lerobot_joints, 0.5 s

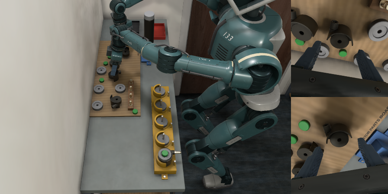R joints 95 41 -104 74 105 -82 -100, 539 -256 84, -10 11 -99, -76 -65 1, 71. L joints 92 -12 -106 44 92 -73 58, 585 -85 81, 23 0 -97, -1 100 0, 71. Torso joints 307. Base. Camera 454 949 1049, -2 -66 -75, -100 2 0
{"right_j1.pos": 94.9, "right_j2.pos": 40.7, "right_j3.pos": -104.4, "right_j4.pos": 73.6, "right_j5.pos": 105.0, "right_j6.pos": -82.1, "right_j7.pos": -99.9, "right_grip.pos": 64, "left_j1.pos": 92.4, "left_j2.pos": -12.1, "left_j3.pos": -105.8, "left_j4.pos": 44.0, "left_j5.pos": 92.0, "left_j6.pos": -73.1, "left_j7.pos": 57.9, "left_grip.pos": 64, "t1.pos": 306.9, "forward.pos": 0.0, "left.pos": 0.0, "turn_left.pos": 0.0}

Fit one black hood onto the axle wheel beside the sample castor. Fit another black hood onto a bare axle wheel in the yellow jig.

{"right_j1.pos": 94.3, "right_j2.pos": 40.7, "right_j3.pos": -104.4, "right_j4.pos": 73.6, "right_j5.pos": 104.6, "right_j6.pos": -81.5, "right_j7.pos": -100.6, "right_grip.pos": 64, "left_j1.pos": 91.8, "left_j2.pos": -12.4, "left_j3.pos": -106.0, "left_j4.pos": 43.2, "left_j5.pos": 91.5, "left_j6.pos": -72.5, "left_j7.pos": 57.6, "left_grip.pos": 64, "t1.pos": 307.0, "forward.pos": 0.1, "left.pos": 0.0, "turn_left.pos": 0.0}
